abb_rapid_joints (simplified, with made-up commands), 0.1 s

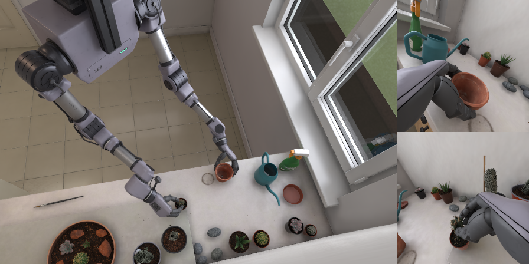R joints 2 -5 87 13 -36 36, 557 -171 948, 35 61 -71, 87 -50 0, 13, tips 15 32 124, 22 60 125, 5 60 125, -11 40 60, -27 38 55. L joints 22 -1 48 66 -25 -11, 616 111 878, 28 -77 -57, -94 -34 0, 74, tips 14 -3 125, 25 -93 125, 5 -92 126, -14 -86 122, -36 -86 109. Torso joints 730. Base. Camera 711 -357 2114, -24 40 -88, 78 63 7
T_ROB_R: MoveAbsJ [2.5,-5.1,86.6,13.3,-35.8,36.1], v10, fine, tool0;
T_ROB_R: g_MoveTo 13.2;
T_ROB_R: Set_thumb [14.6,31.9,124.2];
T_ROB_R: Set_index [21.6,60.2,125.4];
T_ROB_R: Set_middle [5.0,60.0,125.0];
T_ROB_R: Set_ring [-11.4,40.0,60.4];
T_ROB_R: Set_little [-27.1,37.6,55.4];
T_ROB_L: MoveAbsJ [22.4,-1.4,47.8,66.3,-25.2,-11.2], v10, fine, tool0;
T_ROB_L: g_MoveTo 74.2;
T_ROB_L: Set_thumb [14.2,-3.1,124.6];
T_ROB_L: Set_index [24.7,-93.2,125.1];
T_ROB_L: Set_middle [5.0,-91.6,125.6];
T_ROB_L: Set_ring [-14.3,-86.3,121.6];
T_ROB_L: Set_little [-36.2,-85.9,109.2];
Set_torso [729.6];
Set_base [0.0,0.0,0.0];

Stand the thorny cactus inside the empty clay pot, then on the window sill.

T_ROB_R: MoveAbsJ [2.5,-5.1,86.7,13.3,-35.9,36.2], v10, fine, tool0;
T_ROB_R: g_MoveTo 0.0;
T_ROB_R: Set_thumb [15.8,39.2,122.1];
T_ROB_R: Set_index [21.6,55.8,124.1];
T_ROB_R: Set_middle [5.0,57.1,124.0];
T_ROB_R: Set_ring [-11.4,41.0,58.4];
T_ROB_R: Set_little [-27.1,37.6,53.4];
T_ROB_L: MoveAbsJ [22.3,-1.4,47.9,66.4,-25.1,-11.3], v10, fine, tool0;
T_ROB_L: g_MoveTo 59.4;
T_ROB_L: Set_thumb [17.2,-35.0,121.6];
T_ROB_L: Set_index [22.7,-73.1,125.1];
T_ROB_L: Set_middle [5.0,-81.3,124.8];
T_ROB_L: Set_ring [-14.8,-86.8,121.6];
T_ROB_L: Set_little [-36.4,-85.8,109.3];
